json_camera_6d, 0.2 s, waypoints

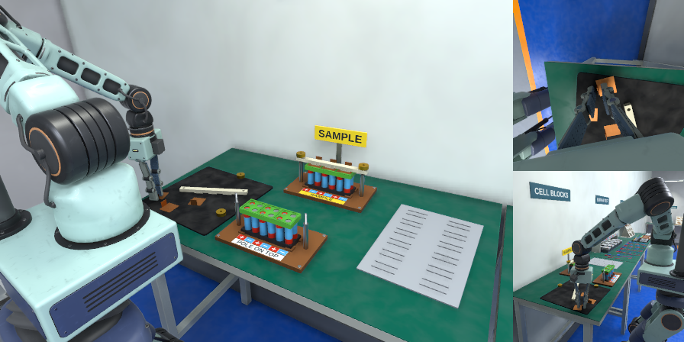R -299 62 1041, 7 90 44, 26 -44 86, 15. Base. Camera 1300, -6 -90 -44
{"arm": {"position": [-0.299, 0.062, 1.041], "rotation": [-0.962, -0.059, 0.266, 0.265, -0.440, 0.858], "gripper": 0.015}, "base": [0.000, 0.000, 0.000]}

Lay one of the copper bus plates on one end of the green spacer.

{"arm": {"position": [-0.299, 0.061, 1.042], "rotation": [-0.962, -0.061, 0.264, 0.264, -0.433, 0.862], "gripper": 0.000}, "base": [0.000, 0.000, 0.000]}
